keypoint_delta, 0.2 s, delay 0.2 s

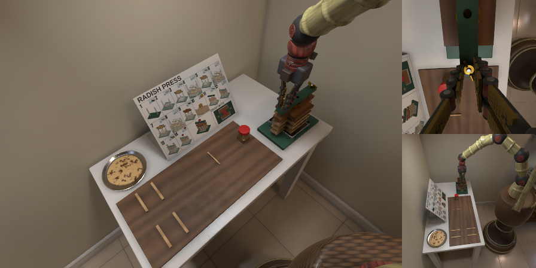R 261 593 602, 0 100 1, 62 1 -78, 15. Camera 801, -6 78 62, 100 8 0

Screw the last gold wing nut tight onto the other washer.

R503500501531500501467500499
